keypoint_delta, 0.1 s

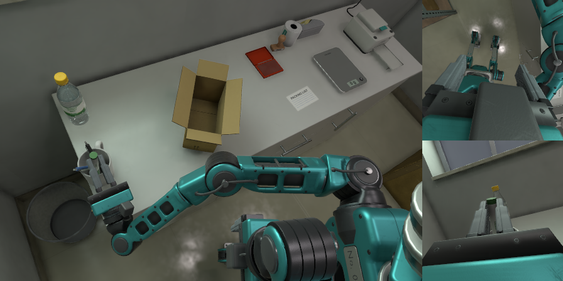R -166 679 256, -45 -32 83, 86 10 50, 16. L 146 495 25, 0 100 0, 0 0 100, 94. Camera 851, 16 88 44, 98 -18 0

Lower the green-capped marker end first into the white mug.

R498523500512503508485499492 L500500500
